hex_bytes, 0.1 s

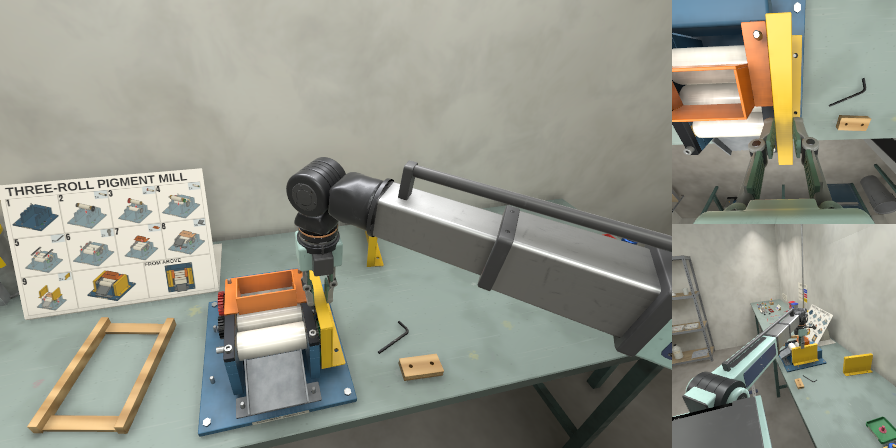R -24 484 454, 0 100 0, 97 0 22, 22. Base. Camera 648, 1 58 81, 100 -1 0

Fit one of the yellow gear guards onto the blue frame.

7FC7FD816800800800D55800800800
